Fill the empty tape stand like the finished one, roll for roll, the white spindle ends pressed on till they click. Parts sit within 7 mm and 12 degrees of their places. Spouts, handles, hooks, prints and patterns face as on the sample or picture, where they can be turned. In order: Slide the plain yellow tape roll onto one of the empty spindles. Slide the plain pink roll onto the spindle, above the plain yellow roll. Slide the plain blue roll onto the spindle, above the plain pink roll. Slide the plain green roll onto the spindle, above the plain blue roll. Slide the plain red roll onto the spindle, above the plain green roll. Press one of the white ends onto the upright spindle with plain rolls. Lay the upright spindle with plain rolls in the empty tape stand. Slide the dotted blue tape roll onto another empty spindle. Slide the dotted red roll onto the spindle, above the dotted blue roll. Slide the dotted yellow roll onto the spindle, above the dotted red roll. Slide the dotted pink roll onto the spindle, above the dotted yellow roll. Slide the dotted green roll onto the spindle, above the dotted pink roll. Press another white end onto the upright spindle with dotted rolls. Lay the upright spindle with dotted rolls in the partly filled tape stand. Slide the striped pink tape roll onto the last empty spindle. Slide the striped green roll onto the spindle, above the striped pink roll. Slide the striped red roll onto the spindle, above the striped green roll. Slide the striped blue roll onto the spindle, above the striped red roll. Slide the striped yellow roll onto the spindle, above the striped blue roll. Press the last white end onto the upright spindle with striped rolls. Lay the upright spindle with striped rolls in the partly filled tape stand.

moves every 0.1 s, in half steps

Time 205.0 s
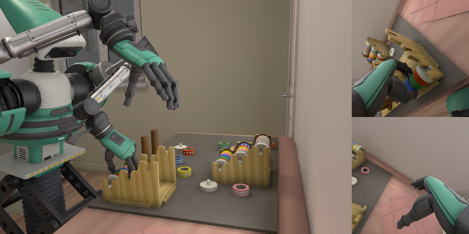C512 R483525417500600499591500458096t515488623i521606624m504606625r487607622l472604602e388509393 L455587467495593537407483532039t514480624i524426626m506427625r490458556l478459551e469499526

hold
L500496500t503475493i499515496m500513496r500499499
L500496500502500501500t501490498i499506499m500505499r500499500
Lt500501500i500499500m500499500r500501500
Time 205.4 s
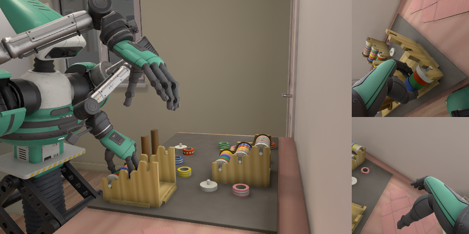C512 R484525417500600499591500458096t515488623i521606624m504606625r487607622l472604602e388509393 L455587467495593537407482531040t515481624i524426625m506427625r490457556l478459551e469499526

L499496502i500498500r500501500
Lt500501500i500498500m500498500
L500492500t500501500i500498500m500498500
L498472499t500505500i500495500m500495500r500500502l500501501
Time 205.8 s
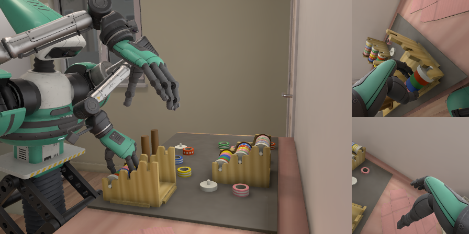C512 R483525417500600499591500458096t515488623i521606624m504606625r487607622l472604602e388509393 L455587468495592538407482531043t515483624i524424626m506425625r490458556l478459551e469499526

L500446500t500509500i500491500m500490500r500501504l501502503
L507424503498500499500t500509500i500491500m500491500l501501505
L518414509497500501500r500501506l500501503
L538416518493500501500l500500502
